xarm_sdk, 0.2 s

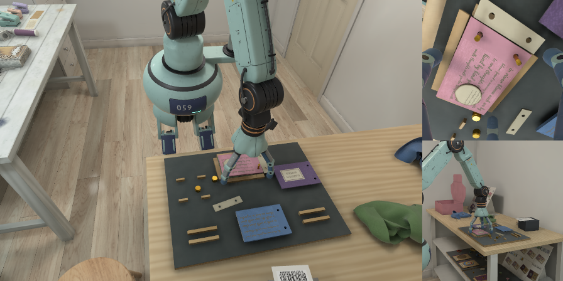R 422 111 37, 0 -2 -100, 100 0 0, 136, tips 0 -76 147, 66 38 147, -66 38 147. Base. Camera 848 -93 615, -68 16 -72, 19 98 4
arm.set_servo_cartesian([422.2, 111.1, 36.9, -179.8, 1.0, 90.2])
arm.set_gripper_position(815)
arm.move_thumb(0.0, -75.9, 146.9)
arm.move_index(66.1, 38.2, 146.8)
arm.move_middle(-65.9, 37.9, 146.8)
base.move(0.0, 0.0, 0.0)

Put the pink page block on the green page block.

arm.set_servo_cartesian([419.0, 111.3, 40.9, -179.6, 2.6, 89.2])
arm.set_gripper_position(692)
arm.move_thumb(0.0, -66.4, 146.8)
arm.move_index(56.0, 32.2, 146.8)
arm.move_middle(-57.4, 32.9, 146.6)
base.move(-0.2, -0.2, 0.0)
